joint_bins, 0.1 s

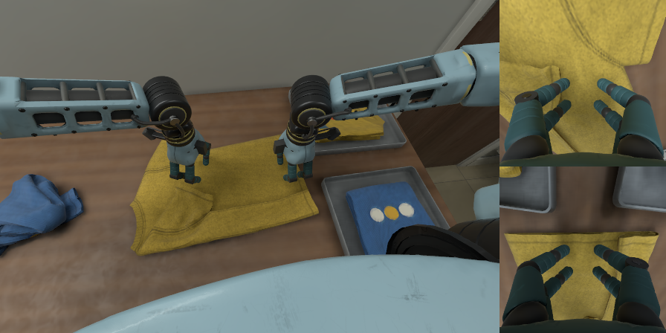R joints 100 56 -117 128 -97 72 71, 365 -187 44, 0 -1 -100, -100 0 0, 32, tips 19 -26 130, 19 23 130, -19 23 130, -19 -23 130. L joints 100 23 -114 103 -86 68 46, 422 48 45, 0 0 -100, 85 -52 0, 37, tips 19 28 130, 19 -26 130, -19 -26 130, -19 25 130. Torso joints 677. Base. Head -14 60. Camera 118 -17 540, 48 -12 -87, -25 -97 0

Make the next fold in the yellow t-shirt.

127 124 130 117 132 128 121 43 128 122 130 128 137 131 128 137 131 128 118 131 126 128 129 116 131 129 116 56 128 135 130 128 118 131 128 118 131 128 138 131 128 128 128 128 128 128
